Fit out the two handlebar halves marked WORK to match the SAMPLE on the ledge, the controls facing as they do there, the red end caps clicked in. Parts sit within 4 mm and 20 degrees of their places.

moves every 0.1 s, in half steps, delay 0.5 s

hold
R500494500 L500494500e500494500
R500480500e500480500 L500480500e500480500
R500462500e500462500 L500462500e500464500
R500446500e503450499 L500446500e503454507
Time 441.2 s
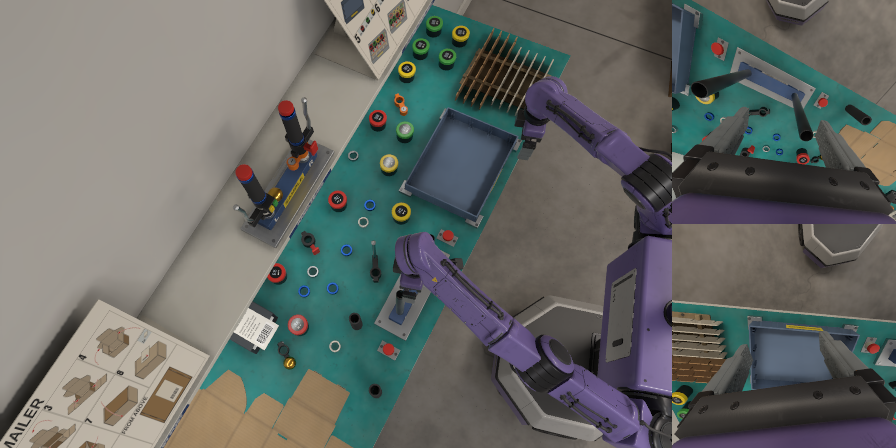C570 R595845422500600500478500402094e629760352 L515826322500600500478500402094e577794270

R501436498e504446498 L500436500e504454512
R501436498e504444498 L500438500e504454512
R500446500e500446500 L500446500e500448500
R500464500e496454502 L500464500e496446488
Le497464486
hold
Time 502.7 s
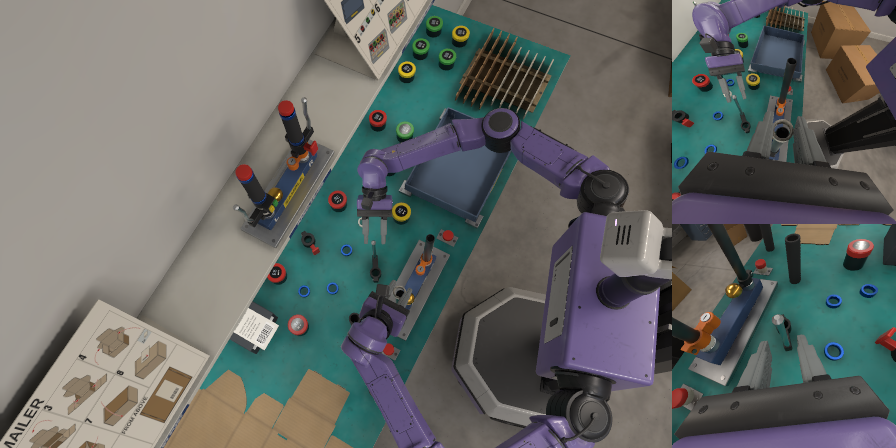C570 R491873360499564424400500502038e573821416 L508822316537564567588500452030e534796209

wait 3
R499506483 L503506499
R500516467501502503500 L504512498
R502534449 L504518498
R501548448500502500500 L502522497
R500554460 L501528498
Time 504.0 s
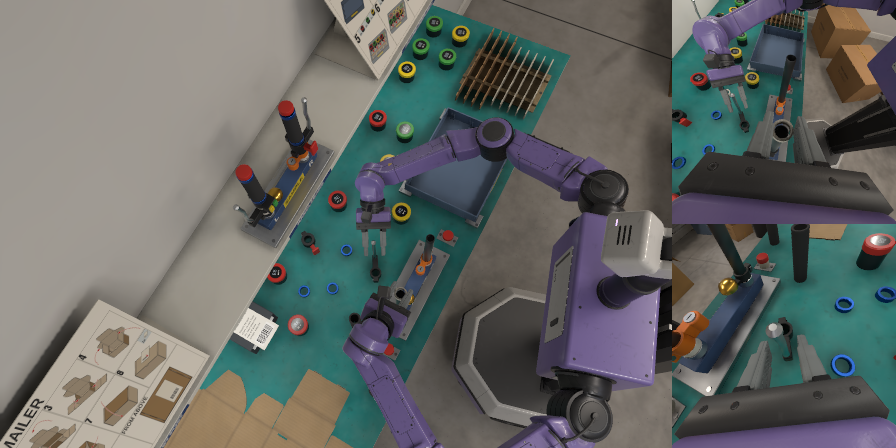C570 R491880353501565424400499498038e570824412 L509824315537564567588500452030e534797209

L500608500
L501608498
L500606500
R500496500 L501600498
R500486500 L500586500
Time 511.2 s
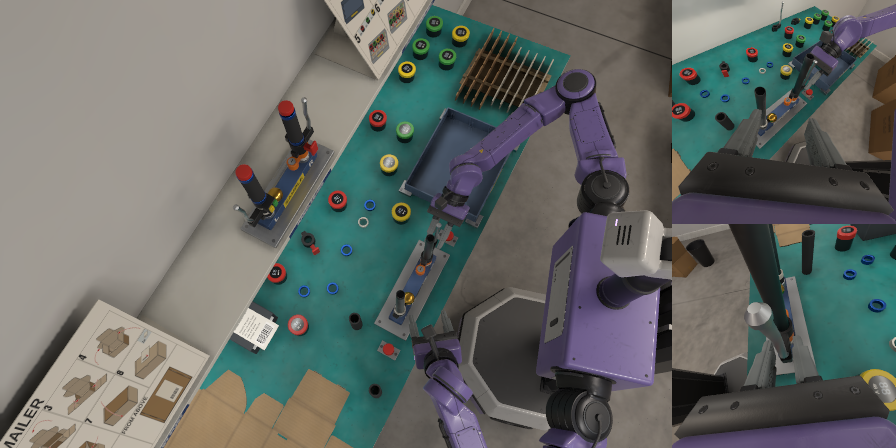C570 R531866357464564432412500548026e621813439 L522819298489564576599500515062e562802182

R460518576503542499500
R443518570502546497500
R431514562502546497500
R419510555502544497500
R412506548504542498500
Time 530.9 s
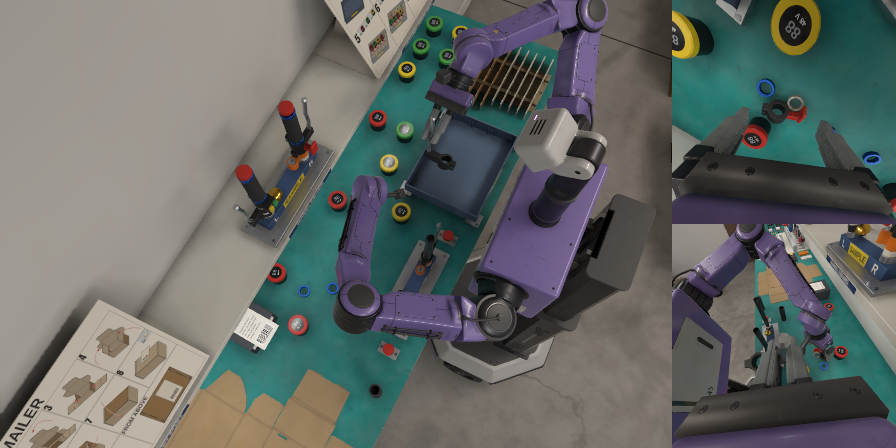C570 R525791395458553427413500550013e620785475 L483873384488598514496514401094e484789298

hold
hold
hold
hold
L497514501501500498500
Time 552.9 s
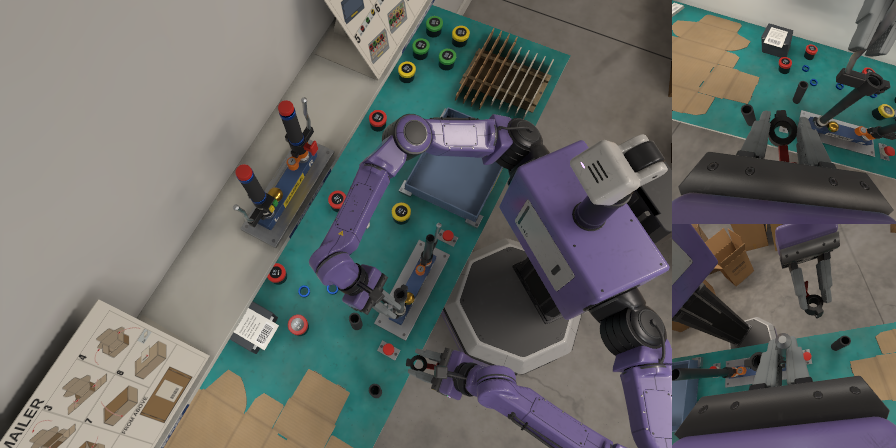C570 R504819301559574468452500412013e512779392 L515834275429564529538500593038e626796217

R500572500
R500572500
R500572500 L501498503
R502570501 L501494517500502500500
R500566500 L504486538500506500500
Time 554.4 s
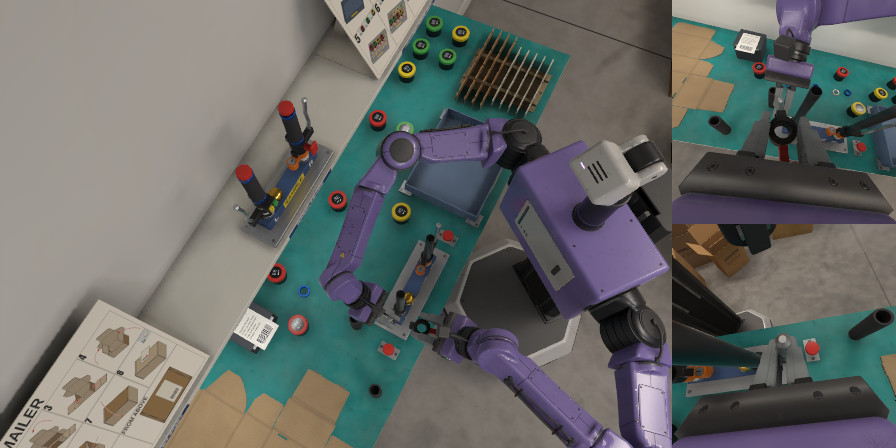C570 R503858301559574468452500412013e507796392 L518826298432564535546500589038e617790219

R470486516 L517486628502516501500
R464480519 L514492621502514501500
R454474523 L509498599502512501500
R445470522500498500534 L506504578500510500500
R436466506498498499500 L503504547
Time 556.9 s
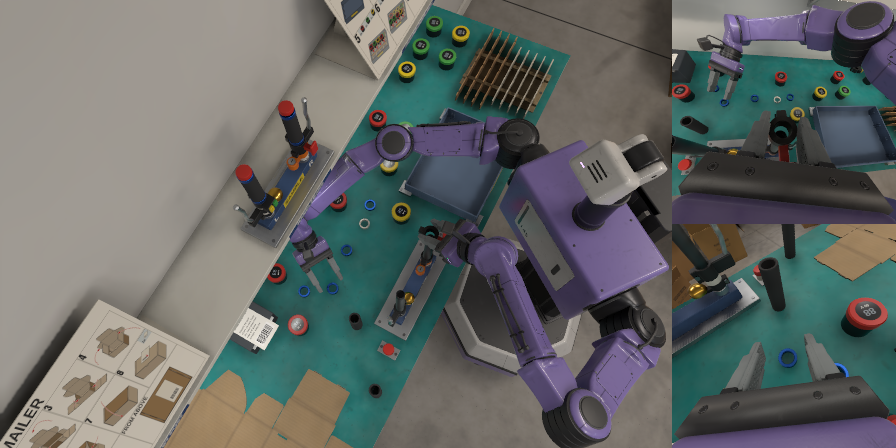C570 R460877332540564435415499447056e506814407 L525819350442564550565499576038e583773244

hold
hold
L503506499499500502500
L504512501
L504518501
L504520501
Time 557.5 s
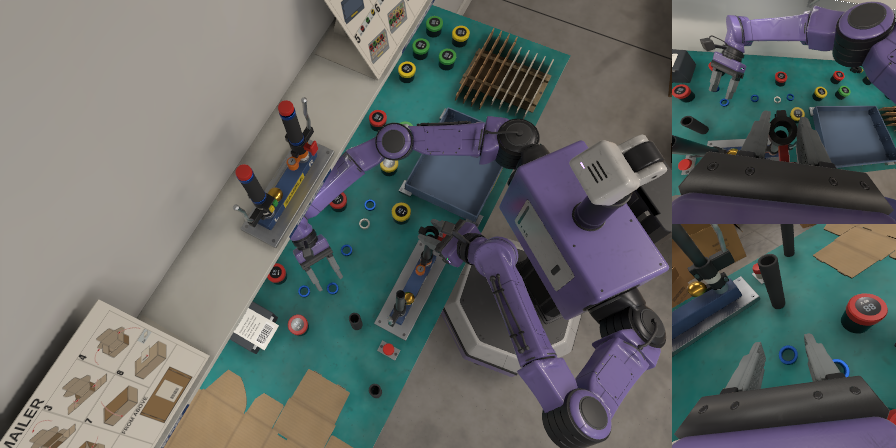C570 R460877333539564434415499448056e506814409 L525819350442564550565499576038e583773244

L503526499
L502534501
L500554500
L500576500
L500594500
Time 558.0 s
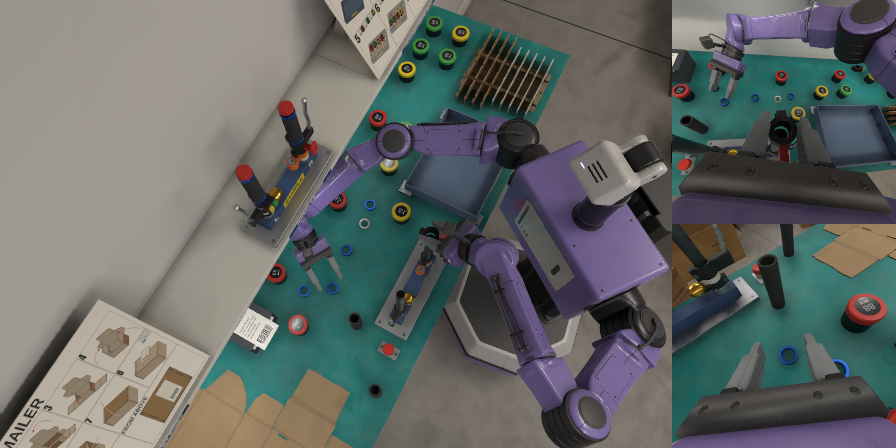C570 R460877333539564434415499448056e506814409 L525821350441564550565500576038e583773244

R501502498 L501602498
R504510493501500498500 L503604499
R506522487 L503602499
R507538485501498498500 L502588501
R506550487 L502570501
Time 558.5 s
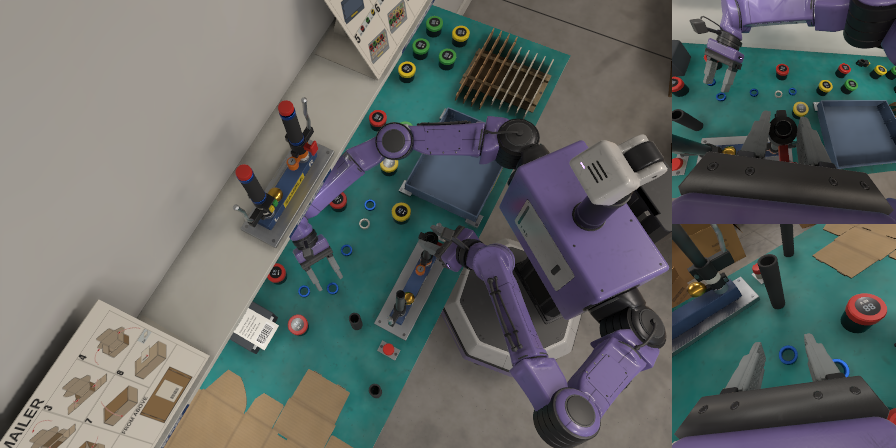C570 R460877333539564434415499448056e506814409 L525832350441564550565500576038e580776244

R504548493 L502550501
R502538497 L502534501
R500524500 L501520498
R501514498 L501510498
hold
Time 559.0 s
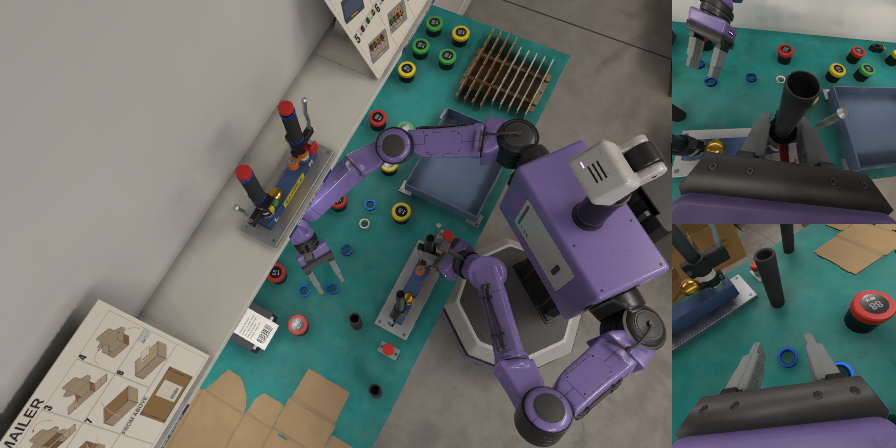C570 R460882331540564435415500448056e506816407 L525853350441564550565500576038e573789245

hold
L502500501
R500500500500500500460 L502500501498500499513
R500500500500500500460
R502500501500500500460
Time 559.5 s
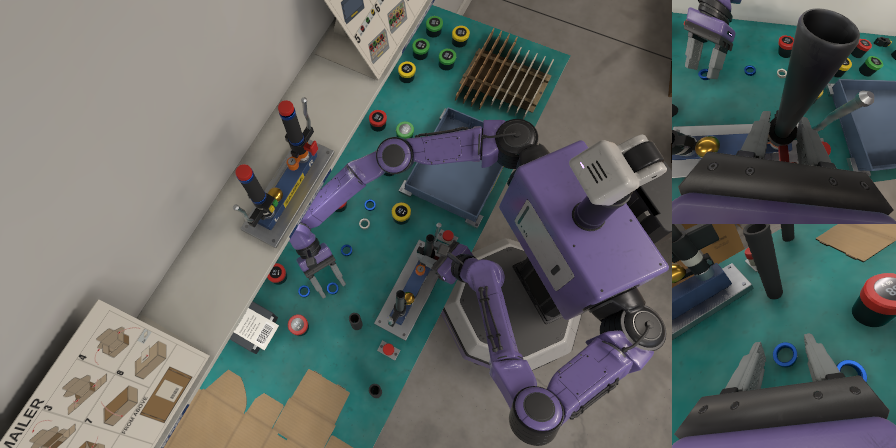C570 R461888330541564435415500447056e507821403 L525859350441564550565500576038e571794245

R502500501500500500490
R500500500500500500490 L502496497
R500500500500500500490 L510488492
R500492500 L517476485
R500478500 L527464477
R508470495498504499500 L531448470
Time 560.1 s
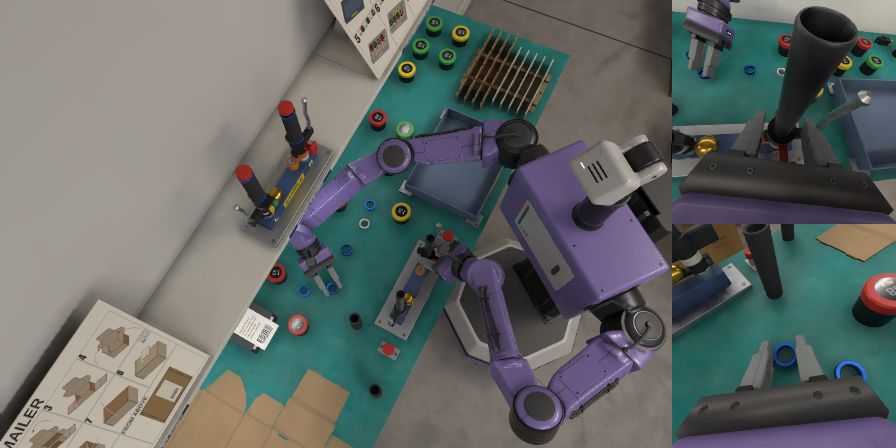C570 R461888330541564435415500447033e507821402 L525859350442565549565501576051e571794246

R522470488497506498500 L536430464500502500500
R542478480493512496500 L531412460500502500503
R560478470491516496500 L519396460500504500500
R579476466489520495500 L503390462498504499500
R594468466489522495500 L484392466499506497500
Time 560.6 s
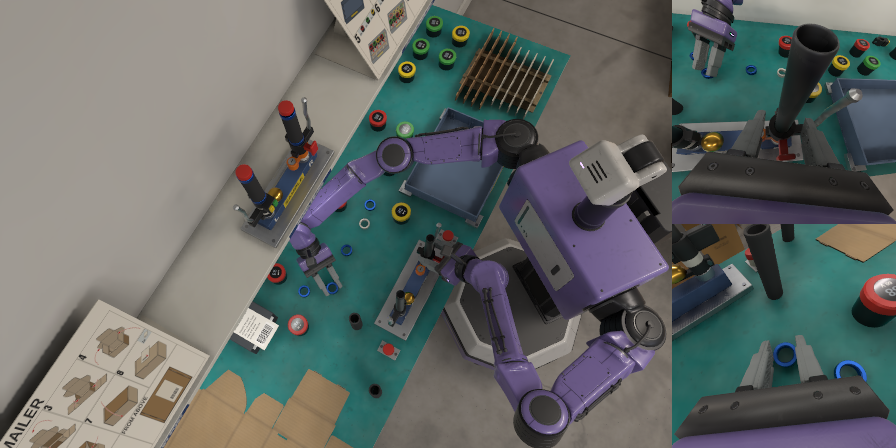C570 R461887330541564435415500447033e507820403 L528856348442565549565501576051e573792243

R603456469489526495500 L467396469499508497500
R606444476489528495500 L453402469499510497500
R605430489491526496500 L442412467498512499500
R599418502494524498500e540450581 L435422465498512499500e508498495
R590408516497520498500e544442576 L425436461498514499500e487522494
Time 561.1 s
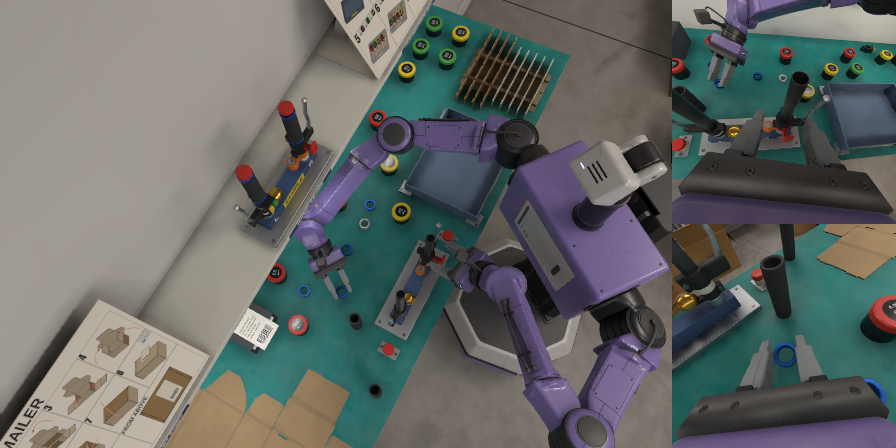C570 R470882326536560429411500455033e508816416 L533838340442565550566501575054e588779235

R581400526499514497500 L419448459498518499500
R571394534501508498500 L413468453498520499500
R559390541504502501500 L410486448498522499500
R552388545504496501500 L410506444498522499500
R547388549507490500500 L409528441498524499500
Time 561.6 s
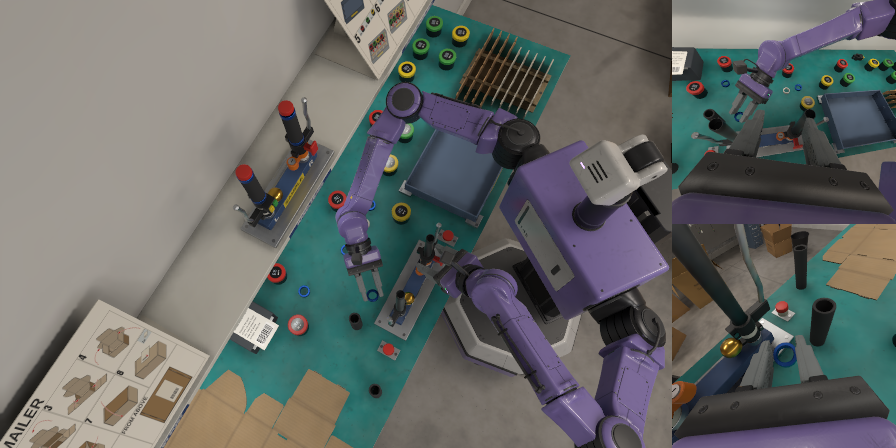C570 R492870322522555419403500474033e515809436 L523817333447566553571500570054e596775232

R543386552507484500500 L412552441498526499500
R540384552509478501500 L417572441497526501500
R538386551509470501500 L426590445497524501500
R539390549508462503500 L437602450497522501500
R540400545508456503500 L448614455496520499500
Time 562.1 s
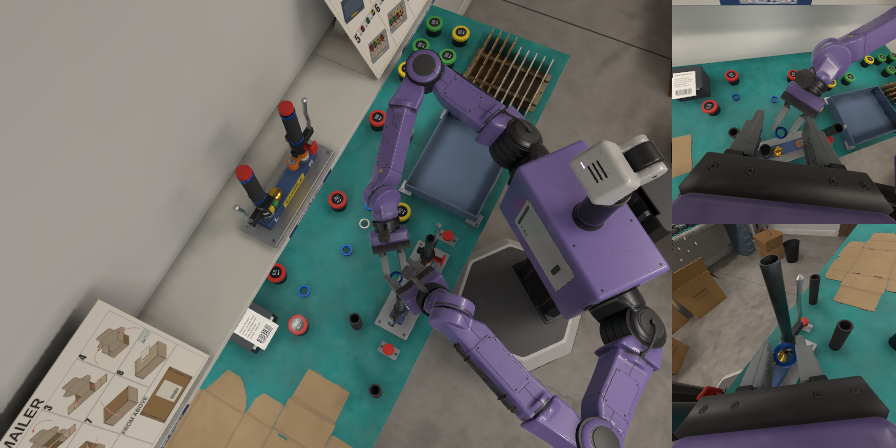C570 R507847329516555418402500481033e526799451 L505810322457568559581500559054e589782233

R539414540508452503500 L456620462496518499500
R537434531506452502500 L464624467497516501500
R534454525504450501500 L471622474497514501500
R531474518503450499500 L479612481497512501500
R530492512502450501500 L488592490498508499500
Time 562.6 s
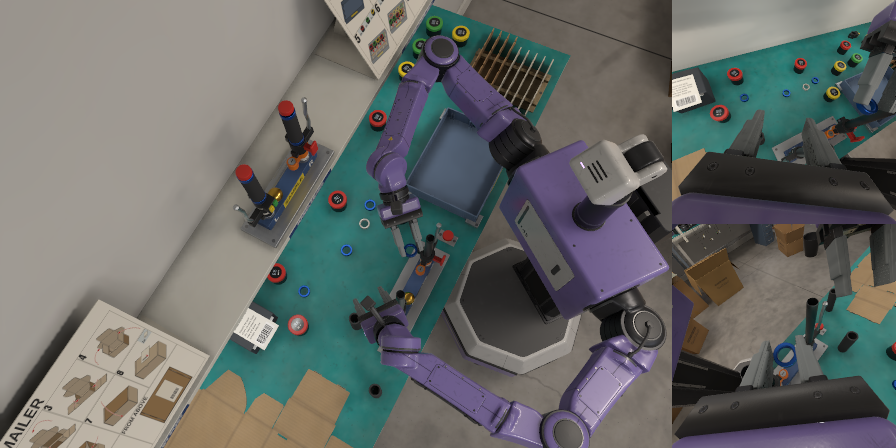C570 R516822340528560425406500465033e534798458 L487826310469569566590500543054e579795236

R525516509502454501500 L493566493500506500500
R523540505502456501500 L498540496
R518554505502462501500
R513560502502468501500 L500506500
R506552502500478500500
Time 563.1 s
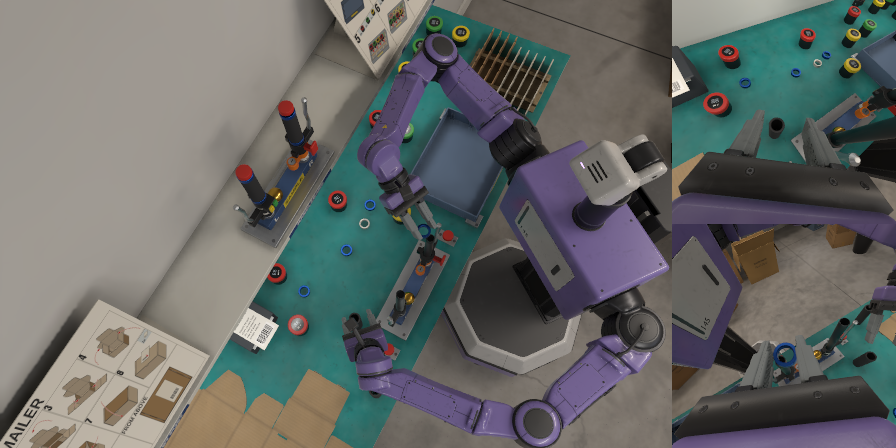C570 R524809346550563441424500435033e531791453 L480852303478570567595500531054e572808242

R502536501500488500500
R502520501
R502508501
hold
R500500500
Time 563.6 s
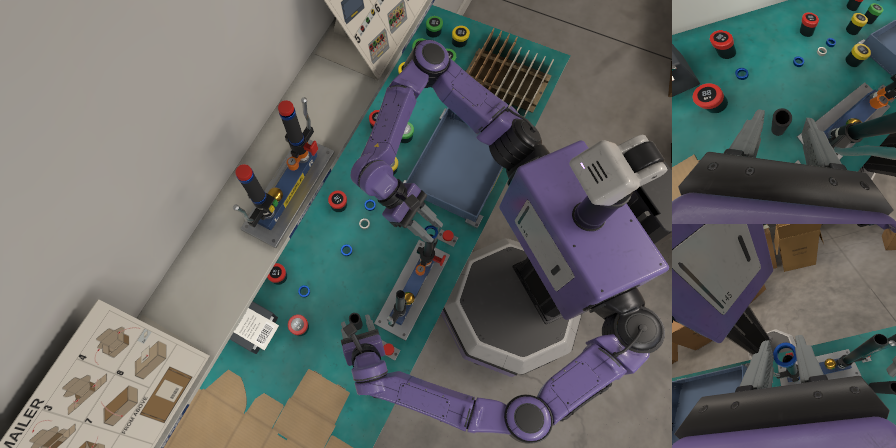C570 R528817348565564460448500415033e526788447 L479861303480570568596500528054e571813244

hold
hold
hold
hold
R500506500 L496512514498500499500
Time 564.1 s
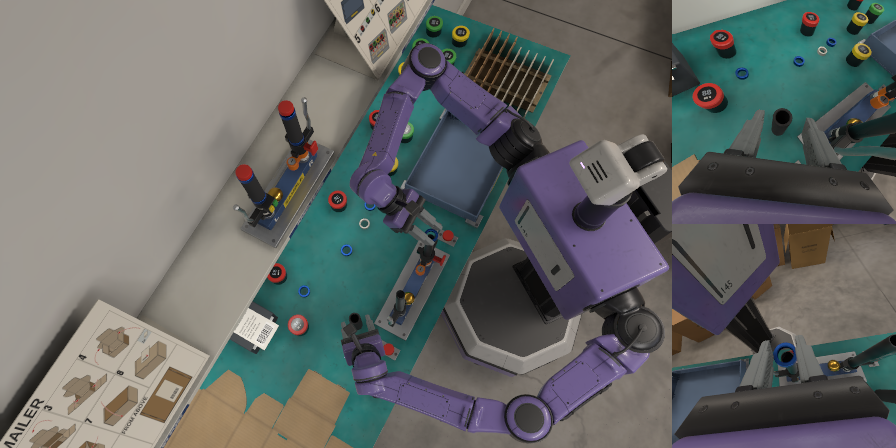C570 R529822348567564463452500412033e524789445 L479861303480570568596500528054e571813244

R498514499500498500500 L491526525
R498522499 L488550533
R498524499 L490566530
R500530500 L492568519
R501540498 L498558511
R500564500 L498538503
R500586500 L499522502
R500600500
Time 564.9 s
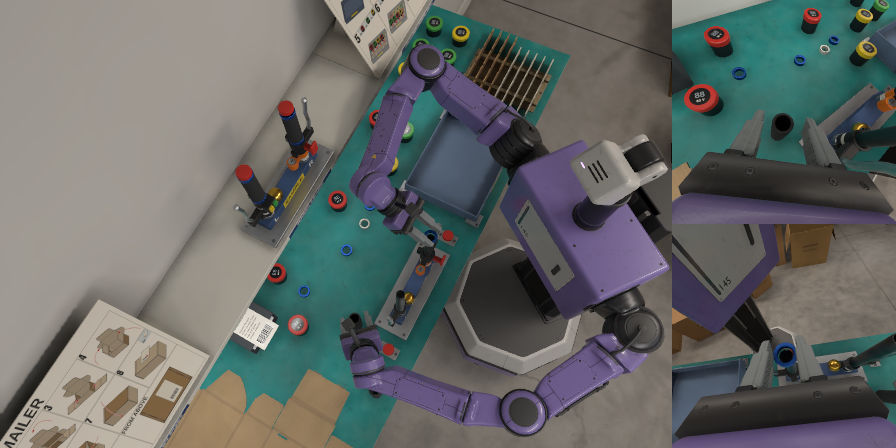C570 R528824348568564464453500412033e524789445 L477866307480571568596500528054e569815247

R500604500 L501504498500500500460
R500592500 L501500498500500500460
R500578500 L501500498500500500460
R500554500 L500500500500500500490
R500538500 L500498500500500500490
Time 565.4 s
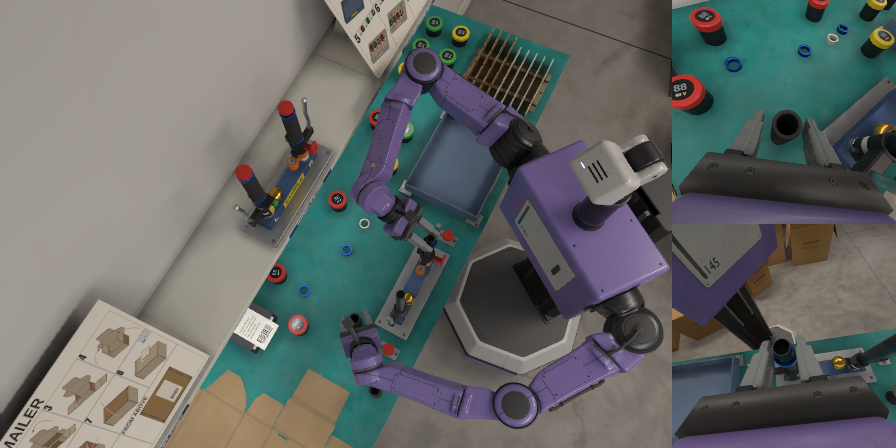C570 R529837348568564464453501412033e523792445 L476876309480571568596500528054e567820251

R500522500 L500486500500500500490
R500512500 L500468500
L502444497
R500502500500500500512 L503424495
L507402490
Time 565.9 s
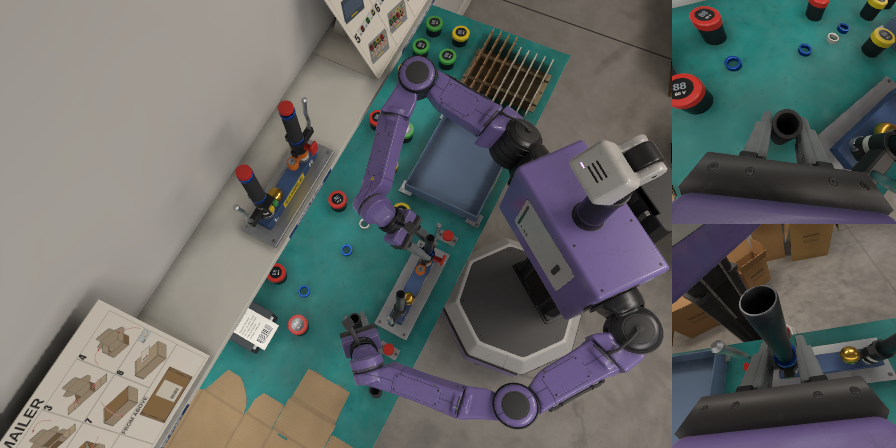C570 R529854348568564464453500412033e520797443 L476876309480571568596500528035e567821251

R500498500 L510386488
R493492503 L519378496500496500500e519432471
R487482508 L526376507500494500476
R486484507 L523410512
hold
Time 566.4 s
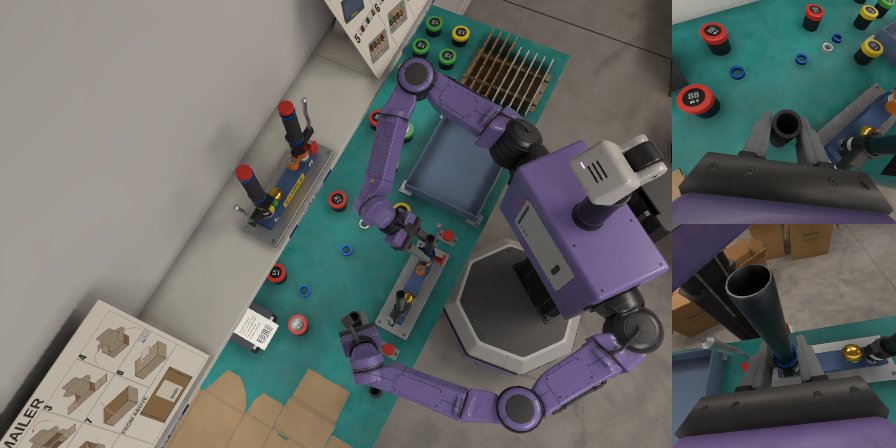C570 R528857348568564464453500412045e520798443 L477867308480571567596500529036e568817249

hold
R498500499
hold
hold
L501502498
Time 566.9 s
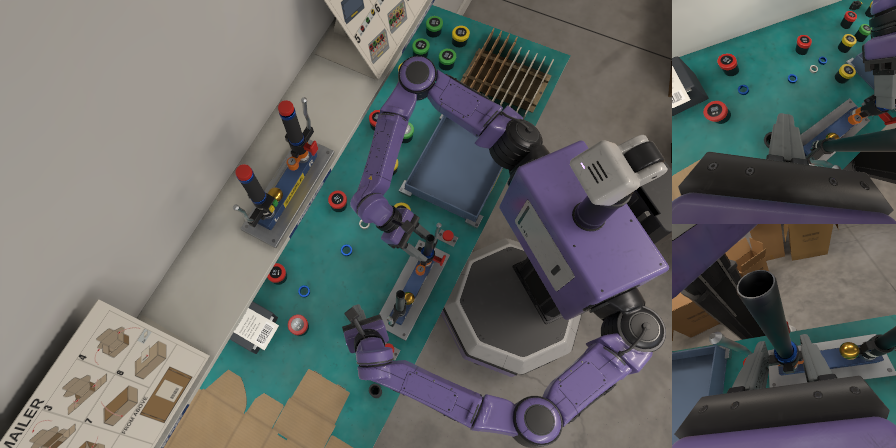C570 R527854349568564464453500412045e521797443 L481843308477571567595501531000e572803243

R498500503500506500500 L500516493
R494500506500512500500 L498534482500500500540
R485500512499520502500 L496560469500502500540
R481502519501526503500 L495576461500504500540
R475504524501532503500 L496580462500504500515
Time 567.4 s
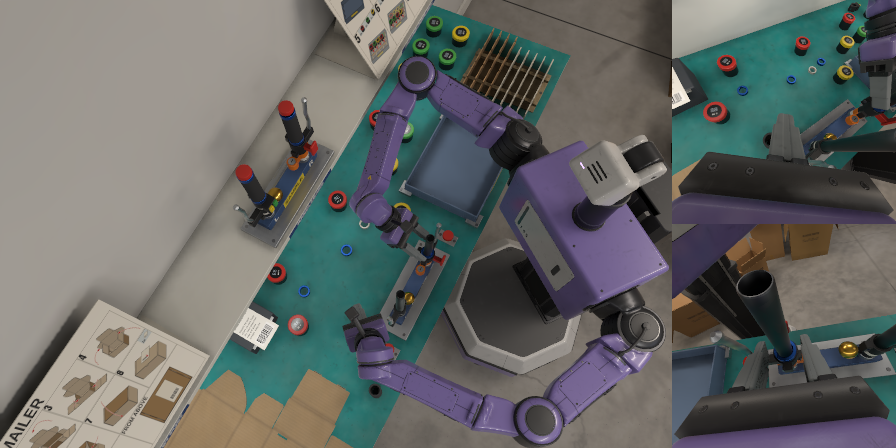C570 R526854349568564464453500412045e521797443 L481842308478571567595500531000e572803242

R470504528502536501508 L496568469500504500500
R463508531502540501500 L498546482
R458510535502542501500 L498526492
R453514539502544501500 L499510497500500500500
R449516541502546501500
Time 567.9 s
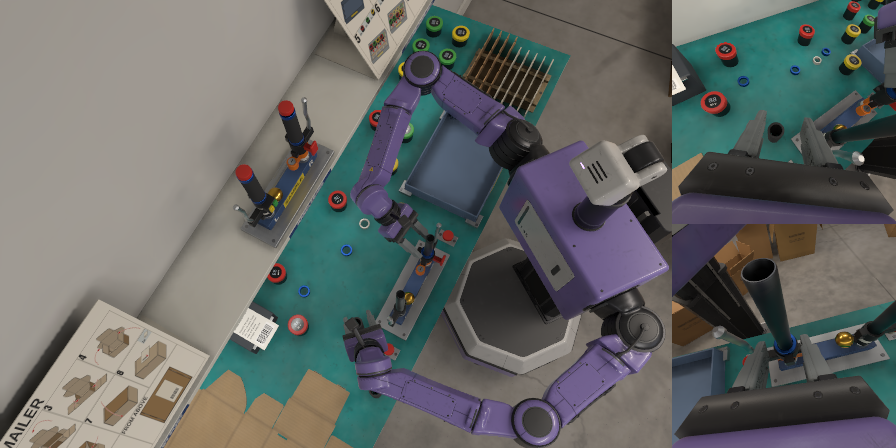C570 R524854351562565456442500418045e524799448 L480853303479571567595500530054e572807242

R447522542503546502500
R445524541503546502500 L500500500
R442528541503546502500
R439532542503548502500
R436536544504548501500
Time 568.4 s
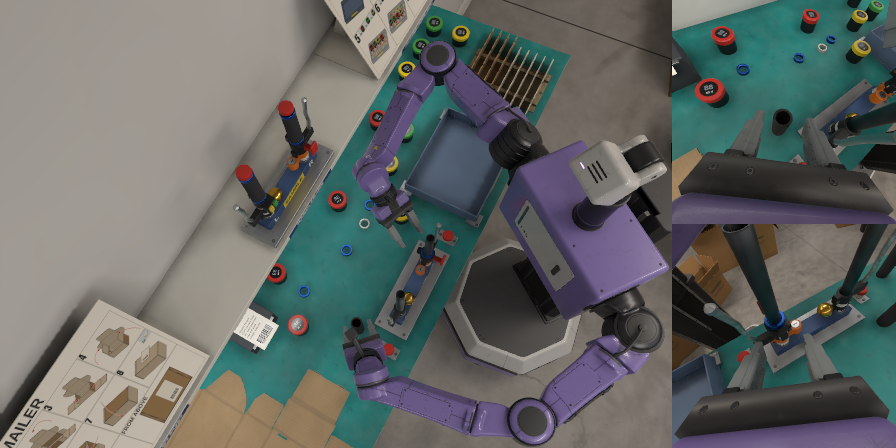C570 R515856358545566440420500440053e535805459 L480861300480571568596500528054e572812242

R435540546504548501500
R433544547504546501500
R435546548504546501500
R438546548504546501500
R442546546504544501500
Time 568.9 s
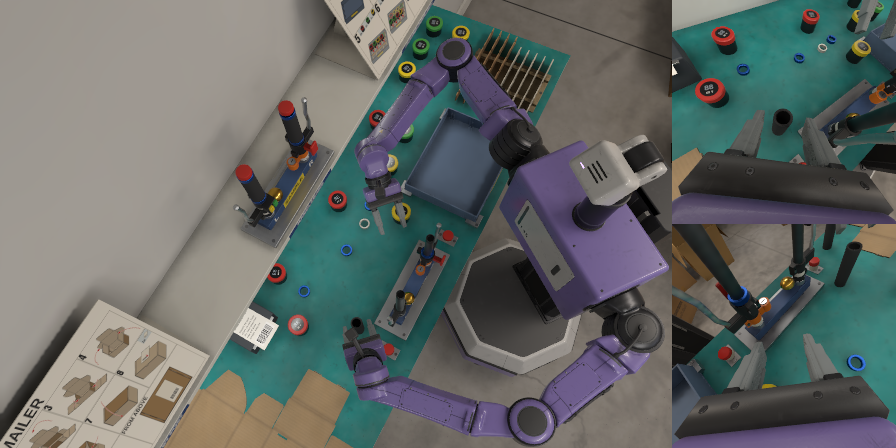C570 R503862367521567429404500471053e547812466 L480861300480571568596500528054e572812242

R455538535503538502500
R469530525503528502500
R484520513502518501500
R493512507503510499500
hold
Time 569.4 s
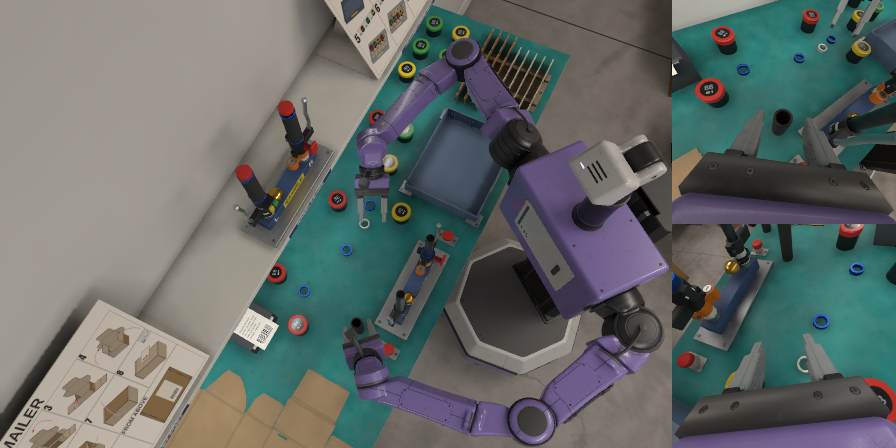C570 R489872378496570428400501506053e554816469 L480861300480571568596500528054e572812242

R500500500500502500500
hold
hold
R500500500
hold
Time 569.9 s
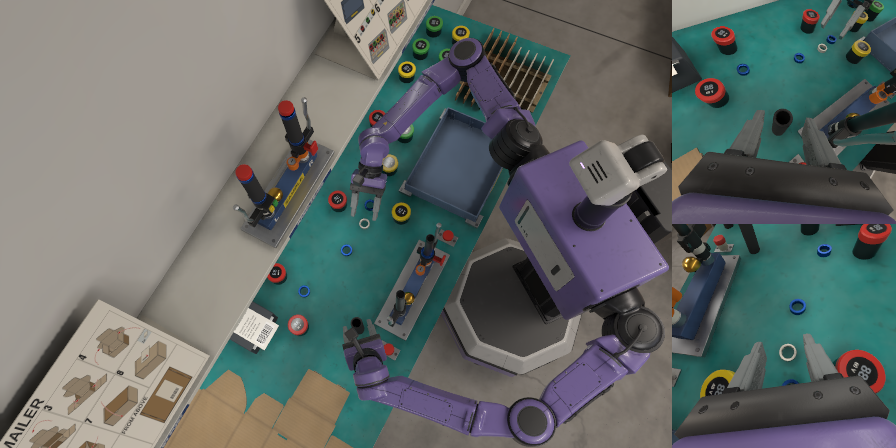C570 R483877382484571431403500523053e556818470 L480861300480571568596500529054e572812242

hold
R498510492 L497512512
R495522485 L494526524
R495540482 L491550532
R494552487 L490568530
R498550492 L494570520
R499540497 L498558511
R501524498 L501538503
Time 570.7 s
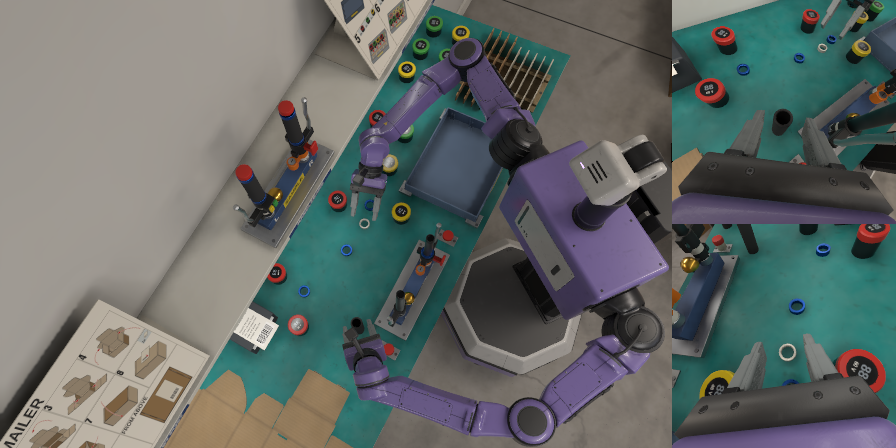C570 R483878382484571431403500523053e556818470 L479861300480571568596500529054e572812243

R500512500 L502522501
hold
hold
hold
R501500498500502500460 L500500500500500500460
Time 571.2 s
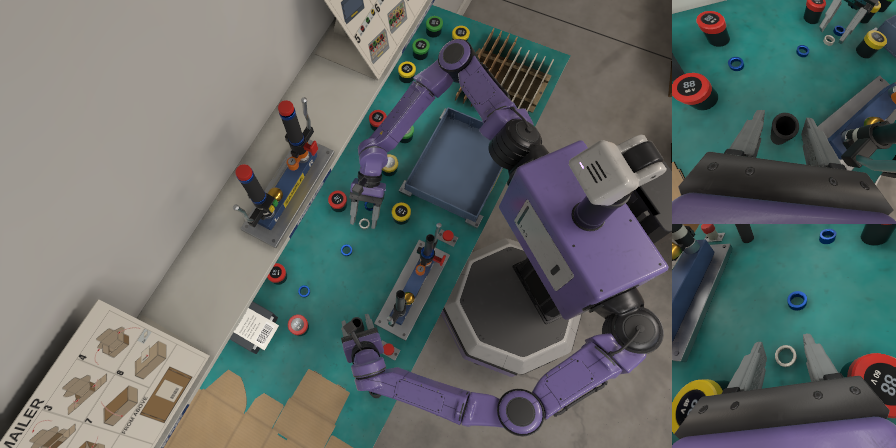C570 R482887379484571431403500523053e550815467 L478874305480571568596500528054e569819247

R501500498500502500460 L500500500500500500460
R501500498500500500460 L500500500500500500460
R500500500500500500471 L500500500500500500490
L500500500500500500490
L500500500500500500490
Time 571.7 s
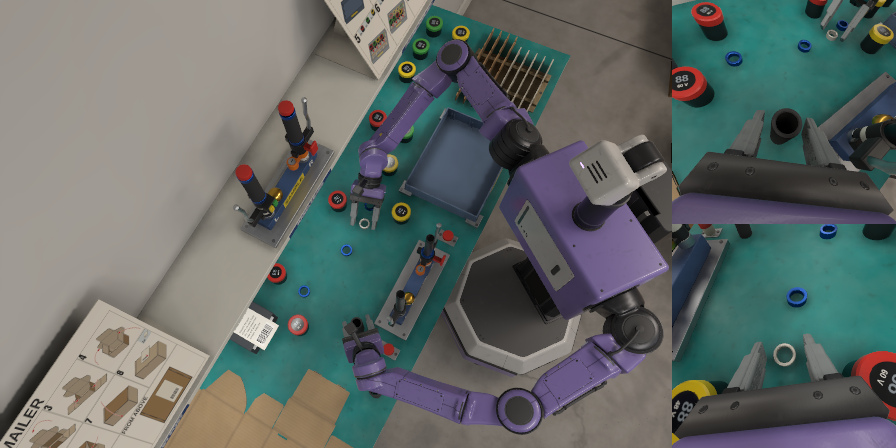C570 R482889379484571431403500523053e549815467 L478877306480571568596500528054e569820248

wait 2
R500492500 L500492500
R500478500 L500476500
R503460492500496500500 L505458489
R511444476500494500500 L514442471500496500500
R518430457500488500500 L522432448501492498500
R526416438500486500500 L530424424503492499500
R530406429500484500500 L532422411503492499500
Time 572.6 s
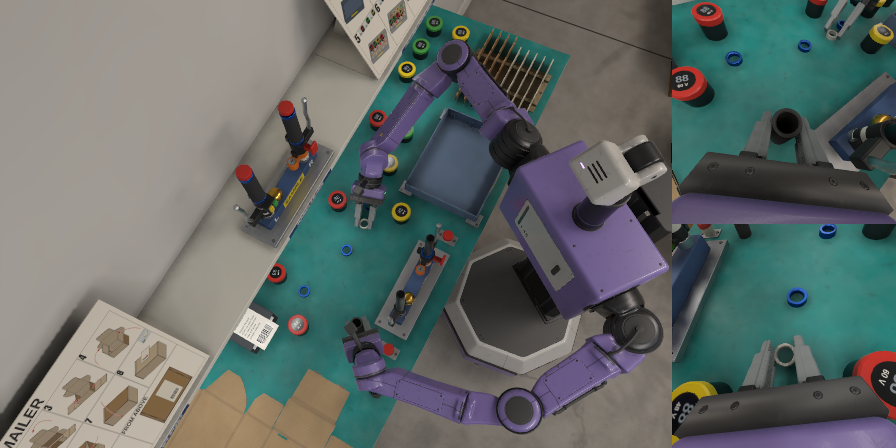C570 R482889379483571431403500524029e549815467 L478876306480571568596500528034e569820248

R532400425500484500500 L532422406500492500500
R532398425500482500500 L528428416500490500500
R532398428500482500500 L523440432500490500500
R532398428500482500500 L517458452500492500500
R534398426500484500500 L510476470
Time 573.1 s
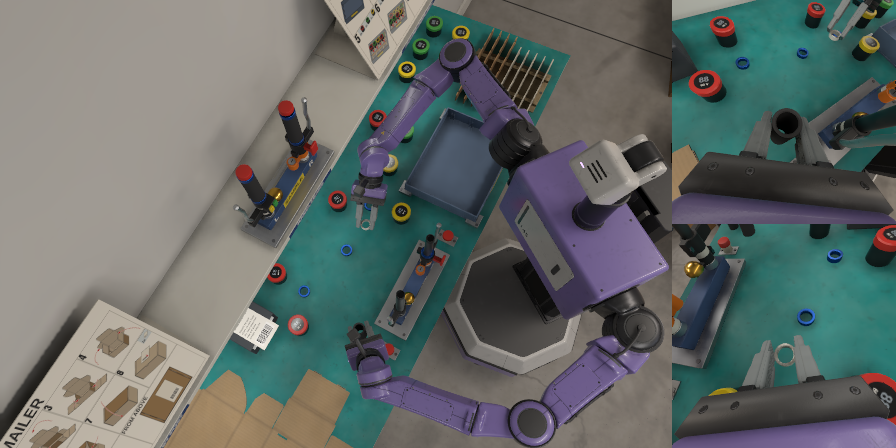C570 R485876373487571430402500518029e550815468 L481864298477571567595500532034e574814240

R534398426500484500500 L503488488501496498500
R535400425498482499500 L501496496
R534404422498482499500
R535408418498480499500e448442445
R536414411500480500500
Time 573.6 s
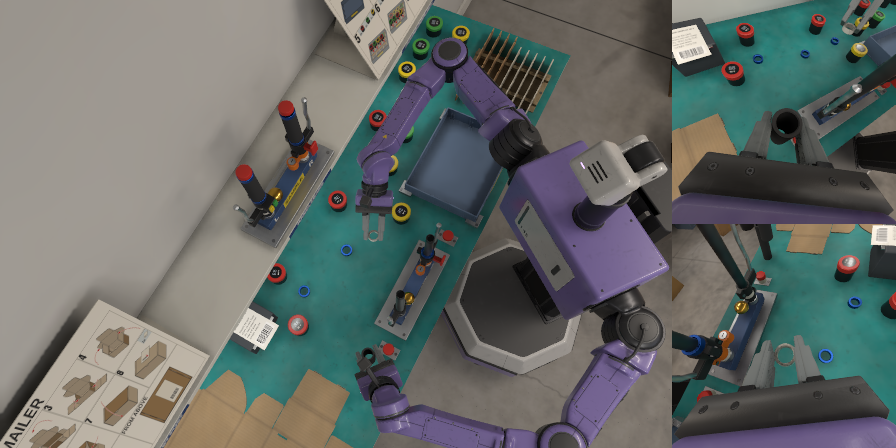C570 R491855357496571430400500506029e542809464 L487850281472570565592500539034e584808230

R537424402500480500500
R536438397497480501500
R534456396497480501500
R529478404497482501500
R523496420498484499500
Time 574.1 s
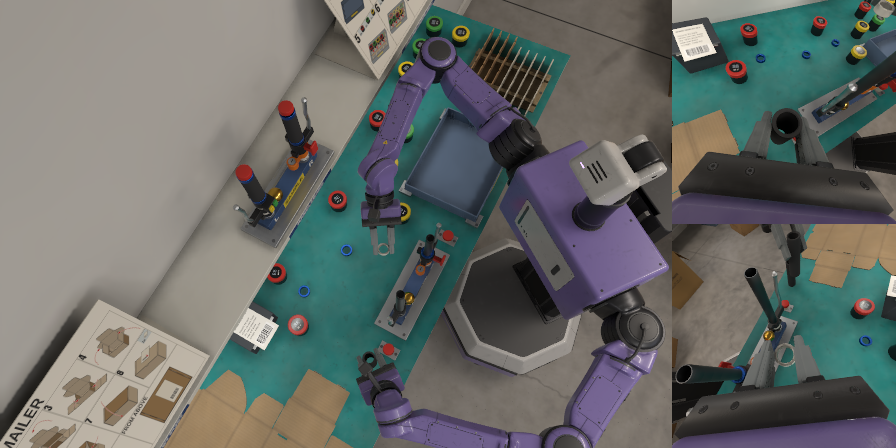C570 R498833340505571430400500493029e531796455 L487849280472570565592499540034e585807229

R514508445498488499500
R505508470497492501500
R500506488
hold
hold
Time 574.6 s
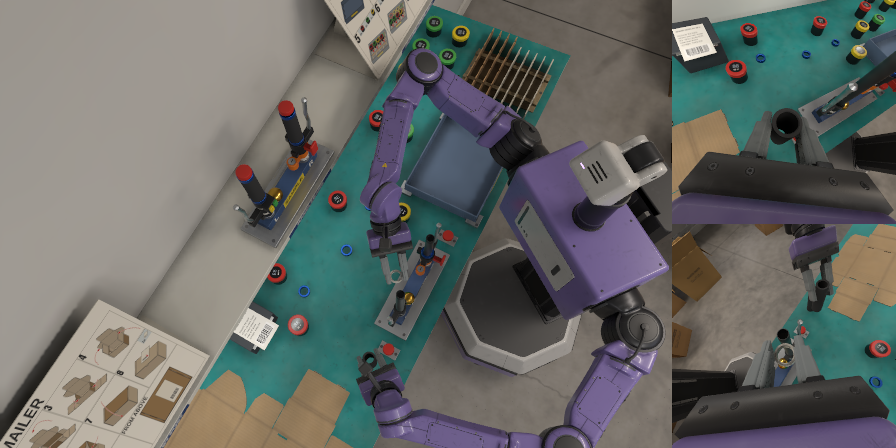C570 R506821319516571432402500478029e520784437 L487849280472570565592499540034e585807229

hold
hold
hold
hold
R502500501
